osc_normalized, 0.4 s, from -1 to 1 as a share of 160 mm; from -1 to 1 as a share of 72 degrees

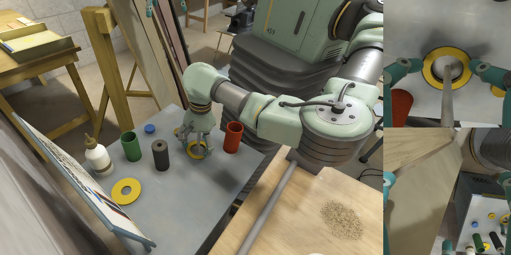R 359 -363 305, 0 0 -100, 0 100 0, 142, tips 0 -82 147, 71 41 147, -71 41 147. L 450 88 26, -1 0 -100, 87 -50 -1, 70, tips 0 41 147, 38 -22 147, -38 -22 147. Base. Camera 677 446 523, -35 -62 -71, -88 48 1

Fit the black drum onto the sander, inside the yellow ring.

[-0.002, -0.001, 0.000, 0.000, 0.000, 0.000, -1.00, 0.000, 0.000, 0.000, 0.000, 0.000, 0.000, 0.000, 0.000, 0.000, 0.008, 0.003, 0.499, 0.000, 0.000, 0.000, 0.29, 0.000, -0.037, -0.012, -0.059, 0.034, -0.011, 0.050, 0.027, -0.012, 0.000, 0.000, 0.000]
